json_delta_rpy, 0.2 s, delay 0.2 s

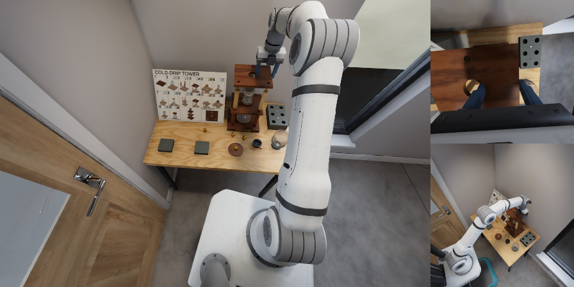R 711 130 343, 0 0 -100, 19 -98 0, 66. Camera -11 169 844, 50 14 -86, 27 -96 0

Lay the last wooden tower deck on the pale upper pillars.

{"arm": {"position": {"x": -0.6, "y": -0.3, "z": -2.6}, "rotation": {"roll": 0.1, "pitch": 0.1, "yaw": 0.0}, "grip": 0.54}}
